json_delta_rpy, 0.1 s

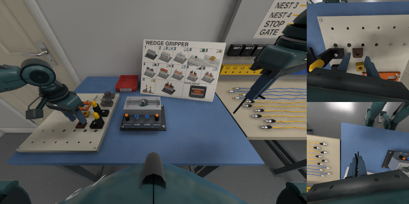R 332 -274 1069, 3 1 -100, -36 93 0, 4. L 370 311 906, 0 0 -100, 25 97 0, 43. Base. Head 0 43. Camera 112 0 1245, 73 0 -68, 0 -100 0

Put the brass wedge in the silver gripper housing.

{"right": {"grip": 0.00}, "left": {"position": {"x": 4.0, "y": 0.3, "z": 0.9}, "rotation": {"roll": 0.0, "pitch": 0.0, "yaw": -10.5}}}
